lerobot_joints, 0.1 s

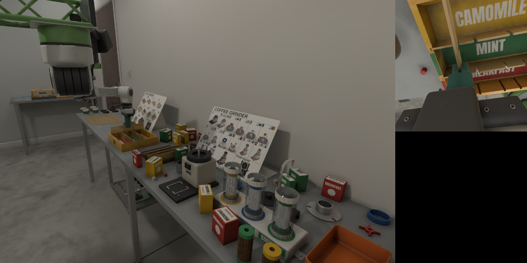R joints -83 77 85 44 -76 -86 38, 677 537 95, -4 0 -100, 1 -100 0, 3. Torso joints 442. Base. Camera 228 -823 483, 58 76 -30, 80 -60 1
{"j1.pos": -82.6, "j2.pos": 77.1, "j3.pos": 85.0, "j4.pos": 43.6, "j5.pos": -76.3, "j6.pos": -85.8, "j7.pos": 38.0, "grip.pos": 3, "t1.pos": 441.5, "forward.pos": 0.0, "left.pos": 0.0, "turn_left.pos": 0.0}

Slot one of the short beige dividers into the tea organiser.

{"j1.pos": -81.6, "j2.pos": 76.8, "j3.pos": 85.4, "j4.pos": 42.3, "j5.pos": -75.6, "j6.pos": -85.7, "j7.pos": 38.1, "grip.pos": 0, "t1.pos": 441.6, "forward.pos": 0.0, "left.pos": 0.0, "turn_left.pos": 0.0}
